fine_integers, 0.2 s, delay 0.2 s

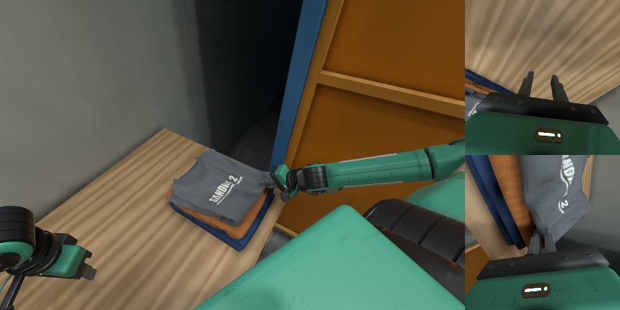R 450 -385 894, 66 34 -67, 59 31 74, 9. L 406 178 1019, 3 -1 -100, 58 82 1, 37. Base. Head -32 46. Camera 123 -43 1523, 59 -36 -72, -52 -85 0
45009,-38536,89450,13108,21714,9605,883,40572,17766,101884,9434,29604,-29,3718,0,0,0,-5511,7998

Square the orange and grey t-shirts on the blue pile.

44991,-38566,89429,13114,21716,9603,569,40704,12766,101935,10951,28217,158,4018,-2,4,-2,-5508,7998
